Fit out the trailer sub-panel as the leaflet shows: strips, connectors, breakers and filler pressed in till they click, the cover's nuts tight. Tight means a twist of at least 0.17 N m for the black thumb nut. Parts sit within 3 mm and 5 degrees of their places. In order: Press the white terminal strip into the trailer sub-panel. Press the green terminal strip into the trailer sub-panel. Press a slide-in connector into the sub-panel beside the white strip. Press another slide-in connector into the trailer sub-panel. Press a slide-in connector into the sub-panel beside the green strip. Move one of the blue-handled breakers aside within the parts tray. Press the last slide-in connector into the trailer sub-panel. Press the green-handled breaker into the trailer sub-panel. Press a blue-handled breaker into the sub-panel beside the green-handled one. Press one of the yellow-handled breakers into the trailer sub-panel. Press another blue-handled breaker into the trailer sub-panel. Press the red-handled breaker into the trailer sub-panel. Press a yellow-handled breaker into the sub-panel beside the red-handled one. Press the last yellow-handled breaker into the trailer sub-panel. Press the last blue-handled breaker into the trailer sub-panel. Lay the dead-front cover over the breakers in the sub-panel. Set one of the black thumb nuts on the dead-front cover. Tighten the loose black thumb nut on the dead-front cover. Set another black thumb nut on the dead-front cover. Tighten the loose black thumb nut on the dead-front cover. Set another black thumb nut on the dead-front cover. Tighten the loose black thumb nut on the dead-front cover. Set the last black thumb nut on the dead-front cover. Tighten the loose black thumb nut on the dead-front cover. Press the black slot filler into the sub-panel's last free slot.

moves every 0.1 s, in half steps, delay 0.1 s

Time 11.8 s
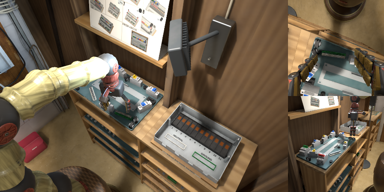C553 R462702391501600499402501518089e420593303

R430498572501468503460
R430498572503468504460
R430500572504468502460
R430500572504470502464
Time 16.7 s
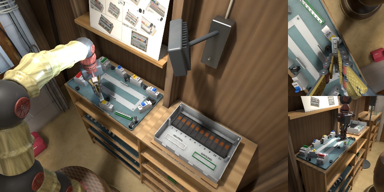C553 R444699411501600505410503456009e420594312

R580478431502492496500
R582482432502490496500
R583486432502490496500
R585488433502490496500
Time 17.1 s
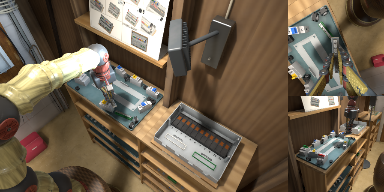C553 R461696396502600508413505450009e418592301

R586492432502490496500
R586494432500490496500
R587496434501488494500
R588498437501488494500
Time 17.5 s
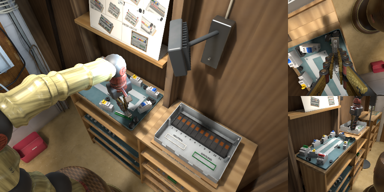C553 R477695384502600509417507445009e417592297

R589500435500490496500
R589502435500488496500
R590504438500488496500
R591506440499488497500
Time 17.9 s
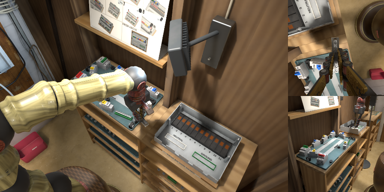C553 R499695369504599512423510437009e419592298

R591508443496488498500
R592514446495488497500
R593522453494486499500
R591530463491486500500
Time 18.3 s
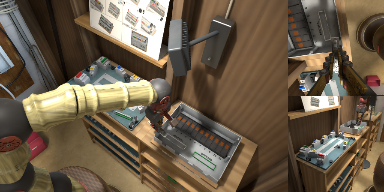C553 R518699357502599510430509429009e431594303

R579540477489486499500
R562548489488488501500
R544548498490490502500
R529544504493492501500
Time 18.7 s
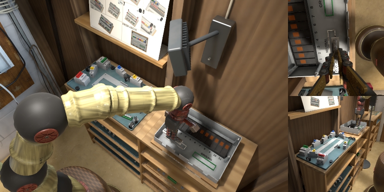C553 R533708354499600503436502423009e446598310

R515534505494494499500
R505524503
R502510501
hold
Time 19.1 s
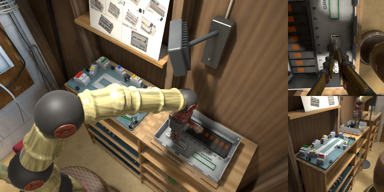C553 R535714355499600500438499421009e450600312

hold
hold
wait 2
R495496502
hold
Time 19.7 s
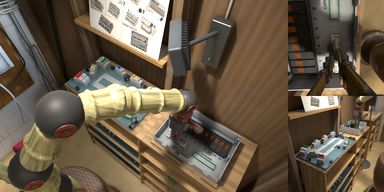C553 R535715355499600500438500421009e450600312

hold
hold
R499504497
R498510495502500501500
R498510495
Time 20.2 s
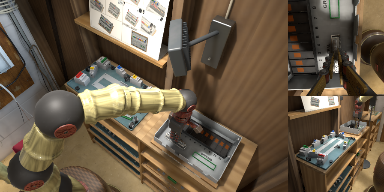C553 R535716355499600500438499421009e451601313

R499506497
R498504499
R497504501
R496504500
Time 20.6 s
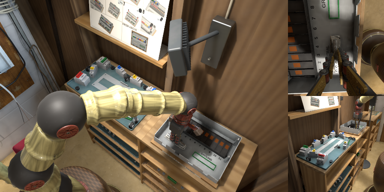C553 R535718355499600501438500421009e452601313

R496506498
R496510498
R498518499
R498526499
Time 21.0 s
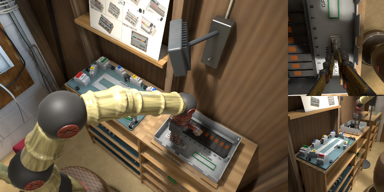C553 R535719355500600500438500421009e452601313

R498532499
hold
hold
R496520498
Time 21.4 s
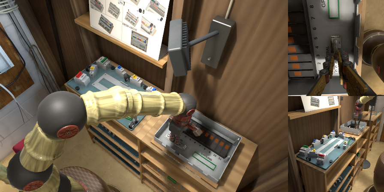C553 R535719355500600501438500421009e453602313

R496510498
R496500498
R496492498
R496490498
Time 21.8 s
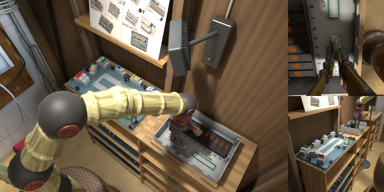C553 R535719355499600500438500421009e452601313

hold
hold
R496490498500500500516
hold
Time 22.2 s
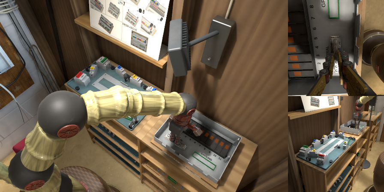C553 R535719355500600500438500421009e451601313

hold
hold
hold
hold
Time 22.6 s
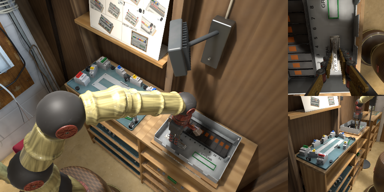C553 R535718354500600500438500421024e451601312

hold
hold
R497488501
R497474501
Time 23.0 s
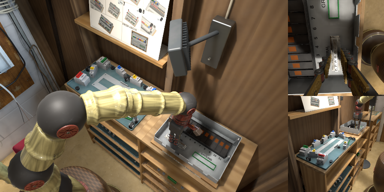C553 R535717355499600500438500421025e451601313

R489458504
R476448508501496498500
R453446519502494496500
R431452530500492496500
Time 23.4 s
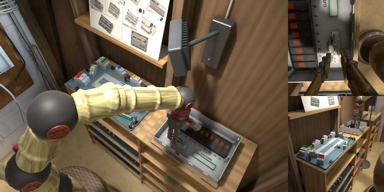C553 R530708357501600501440501420025e444598310

R417462541499490497500
R409474546498490499500
R409484551500490500500
R409490555501490503500
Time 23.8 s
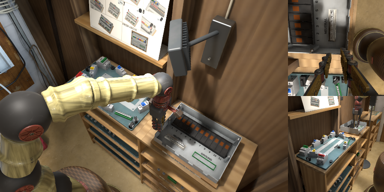C553 R514702365503600500445502416025e434595308

R409496555501490503500
R409498555501492503500
R409500557500492504500
R411502556500492504500
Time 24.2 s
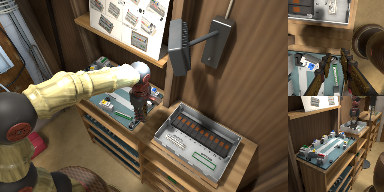C553 R495702378503600500451501413025e427594306

R417504552502494505500
R427504546503494504500
R440508539503494504500
R451512531
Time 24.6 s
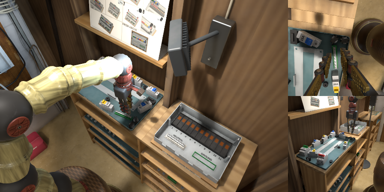C553 R476703390501600500456500410025e424594308

R467516521501498503500
R481518511501498503500
R491514504
hold
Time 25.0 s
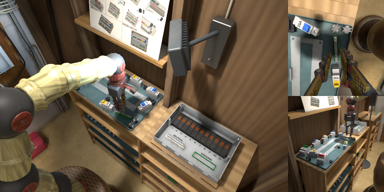C553 R471707394500600500457500410025e424594310

hold
R502498496
hold
R501498498
